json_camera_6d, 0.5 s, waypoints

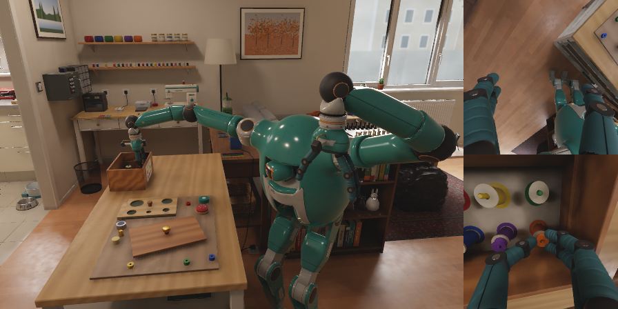R -486 46 1616, 4 88 48, -8 -47 88, 11, tips 0 -14 145, 12 14 147, -12 13 147. L 233 73 750, 1 94 34, -71 -24 66, 126, tips 0 75 145, 12 -74 147, -12 -74 147. Base. Camera 662, -1 -94 -34
{"right": {"position": [-0.486, 0.046, 1.616], "rotation": [-0.996, 0.074, -0.053, -0.082, -0.472, 0.878], "gripper": 0.011, "thumb": [0.000, -0.014, 0.145], "index": [0.012, 0.014, 0.147], "middle": [-0.012, 0.013, 0.147]}, "left": {"position": [0.233, 0.073, 0.750], "rotation": [-0.702, 0.249, -0.668, -0.713, -0.236, 0.661], "gripper": 0.126, "thumb": [0.000, 0.075, 0.145], "index": [0.012, -0.074, 0.147], "middle": [-0.012, -0.074, 0.147]}, "base": [0.000, 0.000, 0.000]}

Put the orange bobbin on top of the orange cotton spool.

{"right": {"position": [-0.486, 0.002, 1.596], "rotation": [-0.996, 0.074, -0.055, -0.084, -0.471, 0.878], "gripper": 0.025, "thumb": [0.000, -0.022, 0.145], "index": [0.012, 0.022, 0.147], "middle": [-0.012, 0.022, 0.147]}, "left": {"position": [0.233, 0.073, 0.750], "rotation": [-0.702, 0.250, -0.667, -0.712, -0.236, 0.661], "gripper": 0.126, "thumb": [0.000, 0.075, 0.145], "index": [0.012, -0.074, 0.147], "middle": [-0.012, -0.074, 0.147]}, "base": [0.000, 0.000, 0.000]}
